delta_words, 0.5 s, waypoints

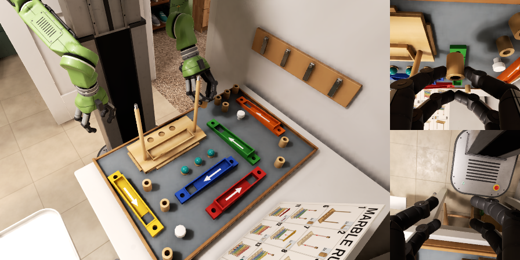R -294 629 556, -7 100 6, 67 0 74, 44, tips 18 -30 147, 18 29 147, -18 30 147, -18 -30 147. L 74 575 632, 40 77 -50, 78 0 63, 19, tips 18 17 146, 18 -18 146, -18 -6 142, -18 6 142. Base. Camera 1446, 4 76 65, 100 -6 0

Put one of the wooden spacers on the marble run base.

R right 0 open 1t500500500i500500500m500500500r500500500 L left 5 up 189 near 37 tipright 1 close 14t500489496i500515494m500504498r500496498 B500500500
